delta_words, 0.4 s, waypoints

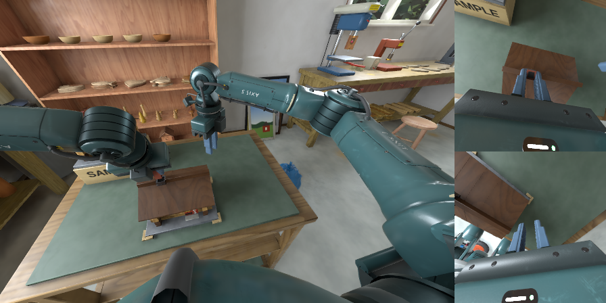R -50 307 384, 0 100 0, 44 0 90, 20. L -194 306 281, -11 88 45, 97 0 25, 16. Base. Camera 500, 0 64 77, 100 0 0

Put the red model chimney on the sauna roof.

R right 0 L right 1 down 10 away 1 close 5 B500500500
